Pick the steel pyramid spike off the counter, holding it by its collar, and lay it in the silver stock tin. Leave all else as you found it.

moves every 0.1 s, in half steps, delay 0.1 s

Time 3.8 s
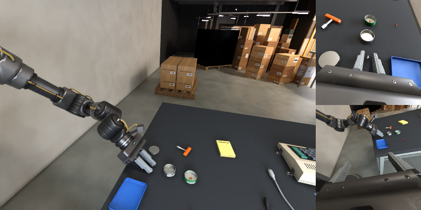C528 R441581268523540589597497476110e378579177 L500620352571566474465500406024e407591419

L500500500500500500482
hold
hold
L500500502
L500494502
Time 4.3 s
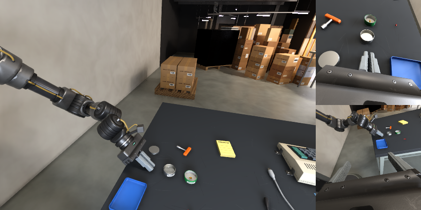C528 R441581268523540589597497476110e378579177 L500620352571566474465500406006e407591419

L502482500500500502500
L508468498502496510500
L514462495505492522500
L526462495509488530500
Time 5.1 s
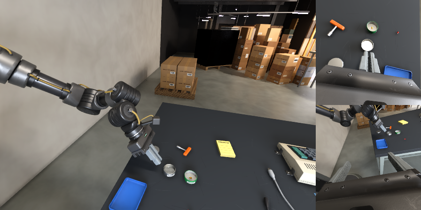C528 R441581268523540589597497476110e378579177 L508610351554583485475499403006e436571403

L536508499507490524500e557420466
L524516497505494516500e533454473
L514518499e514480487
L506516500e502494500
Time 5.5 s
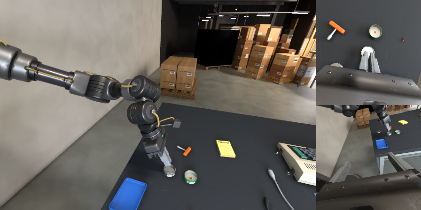C528 R441581268523540589597497476110e378579177 L515612350541591492481500402006e444560398

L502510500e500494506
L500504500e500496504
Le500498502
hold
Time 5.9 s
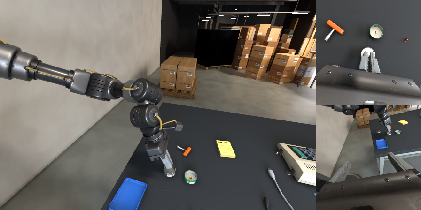C528 R441581268523540589597497476110e378579177 L515614350541591492481500402006e444559399

hold
L500508500
L502516500
L502522498
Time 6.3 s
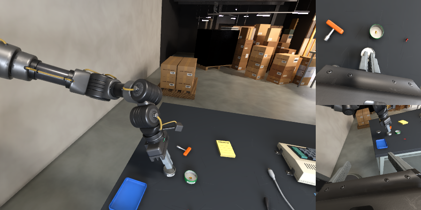C528 R441581268523540589597497476110e378579177 L515615350541591492481500402006e444559399

L502522498
L502520500
L502516500
L502510500
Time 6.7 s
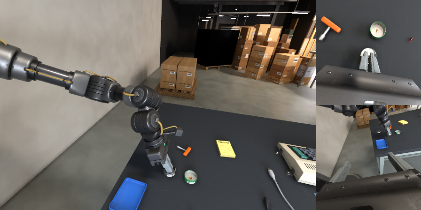C528 R441581268523540589597497476110e378579177 L516620350541591492481500402006e443561398

L500506500
hold
L500502500
hold
hold
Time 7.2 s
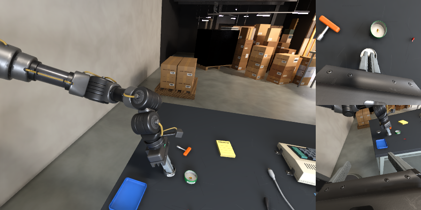C528 R441581268523540589597497476110e378579177 L516621350541591492481500402006e443562398

L500500500500498500504
hold
L500498500500500500500
L498492500
L498484500
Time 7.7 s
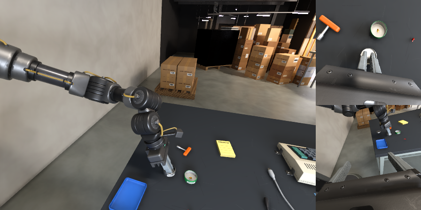C528 R441581268523540589597497476110e378579177 L516620350541591492481500402010e443562398

L496470500
L494458502500500498500e508476512
L488442502498500488500e502470538
L476434505497500478520e490470562
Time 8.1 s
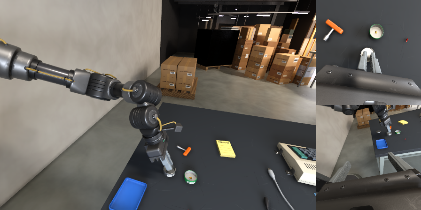C528 R441581268523540589597497476110e378579177 L515614350543590492481500402010e444559399

L458428510495500470500e481464583
L442432512493500468540e475460587
L438442510493500468500e473466579
L444454508495502474537e476470559
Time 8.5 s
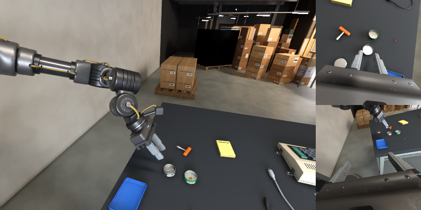C528 R441581268523540589597497476110e378579177 L505598352563577488481500402047e440550418

L456468508495502480500e480478541
L470480505498500488500e489490526
L484492503498500494500e492500510
hold
